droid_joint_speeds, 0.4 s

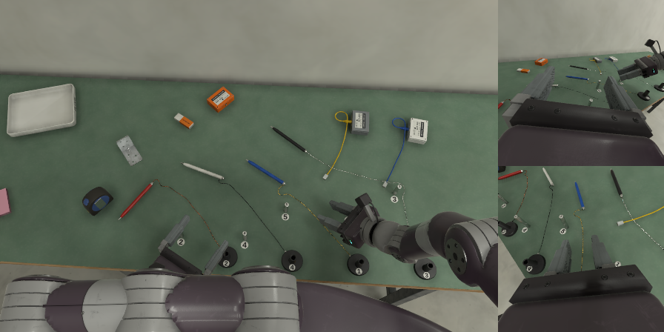R joints -29 26 89 55 -44 -45 -171, 370 110 930, 30 73 -62, 92 -38 0, 40. L joints 110 80 -2 126 -120 -73 156, 192 367 1035, 97 -23 -7, -23 -97 -6, 94. Torso joints 862. Camera -10 176 1922, 40 15 -90, 33 -94 -2

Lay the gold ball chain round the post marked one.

[-0.09, 0.30, -0.08, -0.23, 0.09, 0.03, 0.00, 0.83, 0.00, 0.00, 0.00, 0.00, 0.00, 0.00, 0.00, 0.00, 0.000]
